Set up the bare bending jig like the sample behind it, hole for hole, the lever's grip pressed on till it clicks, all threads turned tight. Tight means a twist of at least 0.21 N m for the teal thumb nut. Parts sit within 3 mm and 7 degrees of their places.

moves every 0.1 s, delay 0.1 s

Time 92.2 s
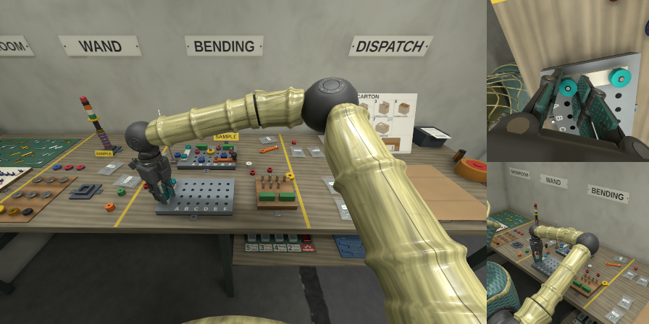C537 R433619362500600499555500583026e549533348 E507537

R500500502500552500500
R499500502500551500500e492478490
R500500502501551500500e491480490
R500500501501551500500
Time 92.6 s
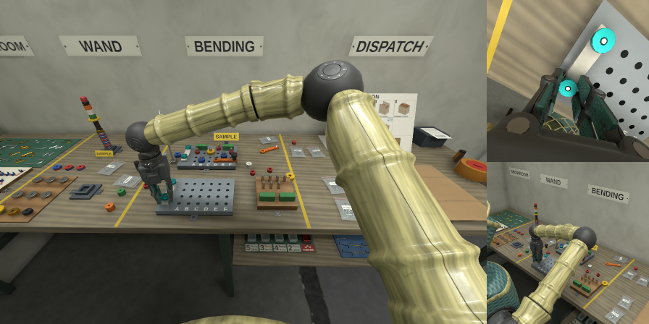C537 R433619362500600499599500510026e545522343 E507537

R500500501500552500500e489477487
R500500501500551500500e488478487
R500500501500551500500e487477486
R500500501501552500500e485476484
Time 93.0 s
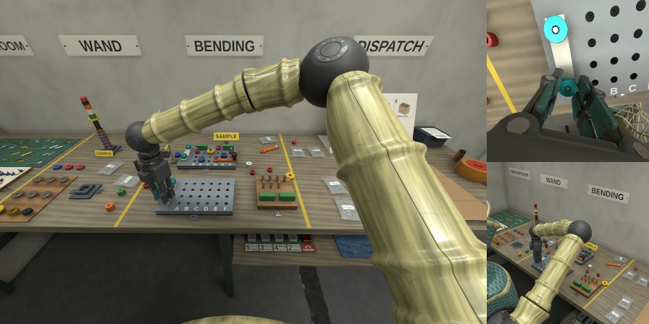C537 R433619362500600499583500445026e542515339 E507537

R500501501501552500500
R500501501500548500500e483478482
R500501501500529499500
R500501501500507499510
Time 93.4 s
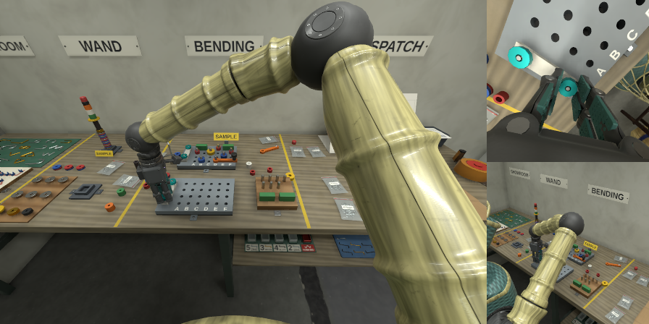C537 R433619362500600500522500402026e535505332 E507537

R500500501501480500509e507509508
R500500501501458500500
R501500500500449500500e516523518
R500500500500449500500e516526518
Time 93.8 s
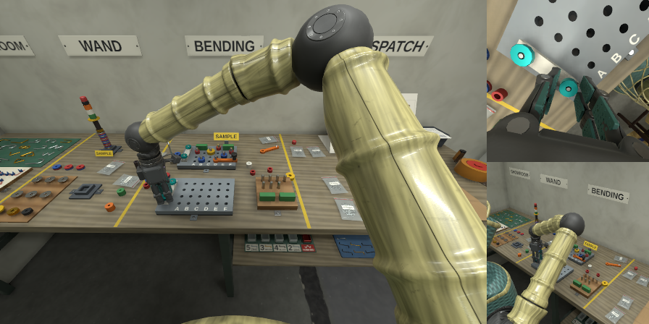C537 R433619362500600500544500410035e537508334 E507537

R500500500500449500500e514525516
R500500500500449499500e512523514
R500500500500448499500e510523513
R499501500500448500500e509523512
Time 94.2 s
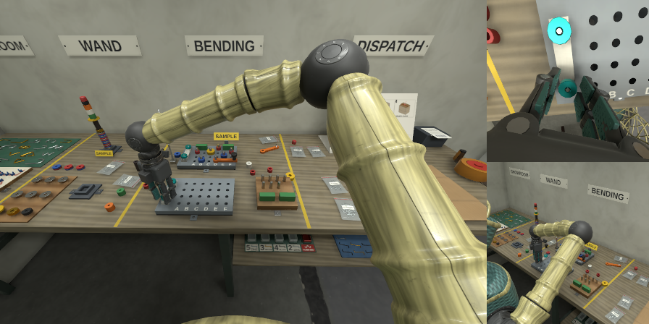C537 R433619362500600500594500467035e543518341 E507537

R500500500500449500500e509521510
R500499500501449500500e508520509
R500500500501449500500
R500500500500449500500e505519508
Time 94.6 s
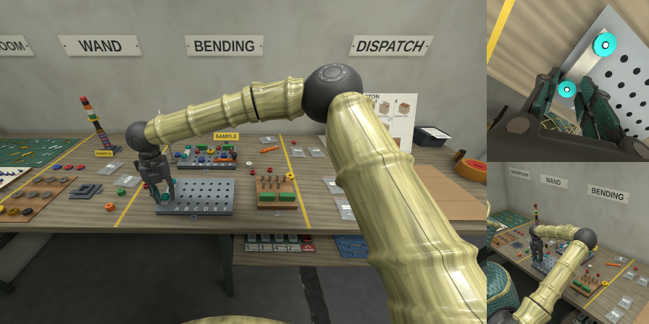C537 R433619362500600500585500553035e548529347 E507537

R500500500500449499500e505521508
R500501500500449499500e504519507
R500500500500449500500e504517506
R500500500501449500500e504516505
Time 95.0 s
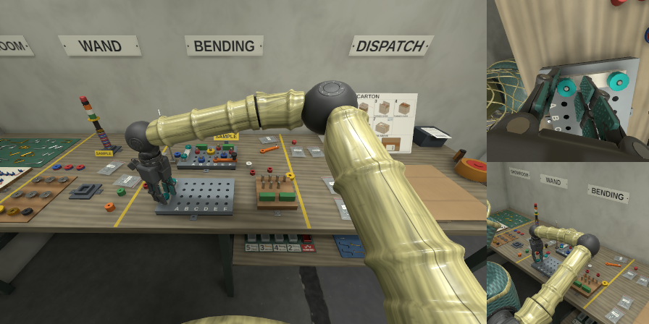C537 R433619362500600500523500597035e550538350 E507537

R500500499500449500500e503514504
R500500500500449499500e502514504
R499500500500449500500e502514504
R500500500500449500500e503515504
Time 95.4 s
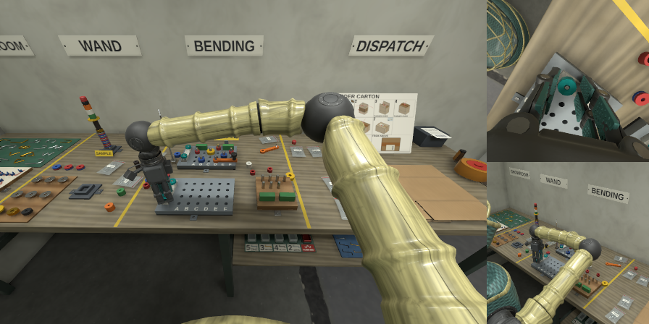C537 R433619362500600500447500585035e551545352 E507537

R500500500501449500500e502512503
R500500499501449500500e501512503
R500500499500448499500e501513503
R500500500500452500500
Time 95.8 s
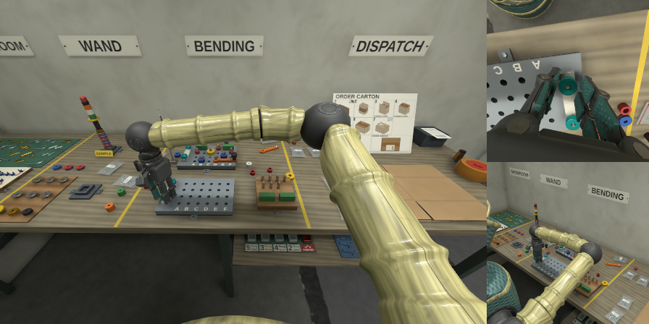C537 R433619362500600500406500533035e552549353 E507537

R500500500500470500500e501506501
hold
hold
hold
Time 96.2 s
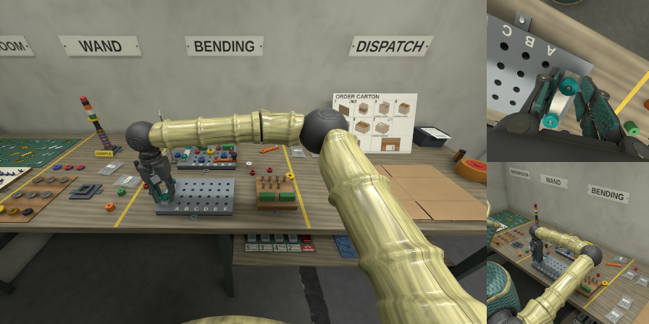C537 R433619362500600500401500487035e552552353 E507537

R500500500500522500487e499495499
R500500500500543500500e499491498
R500500500500549500500e499490498
R500500500500550500500
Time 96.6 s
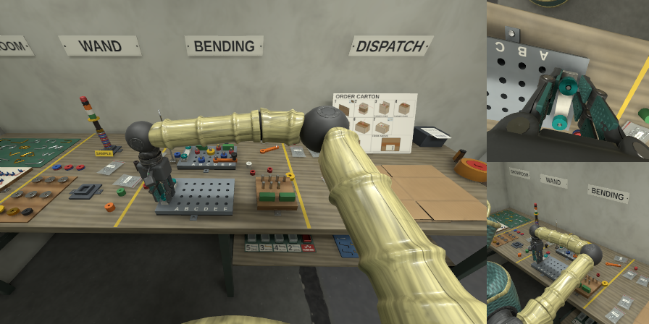C537 R433619362500600500402500519028e552550353 E507537

R500500500500551500500e498487497
R499500500500551500492
R499500500500551500500e498487496
R499500501500550500500e498487496
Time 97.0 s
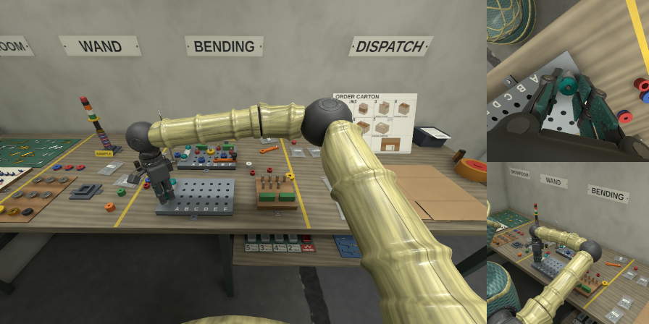C537 R433619362500600500443500582028e551544351 E507537

R499500501500551501500e497486496
R498500501500551501500e496486496
R498500502500550500500e495485495
R498500502500551500500e495483494
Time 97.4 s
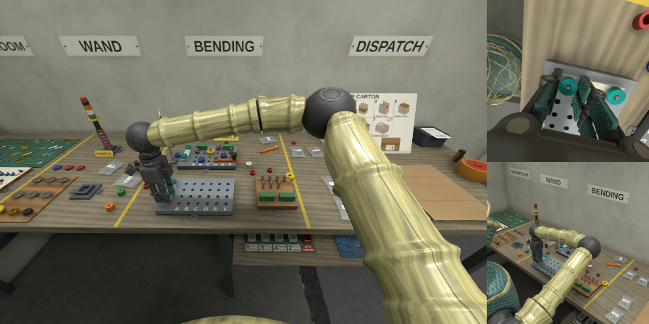C537 R433619362500600500526500597028e550536349 E507537

R498500502501549501500
R498500502501542501500e496484494
R499500503501538500500
R499500503500538500500e495486494
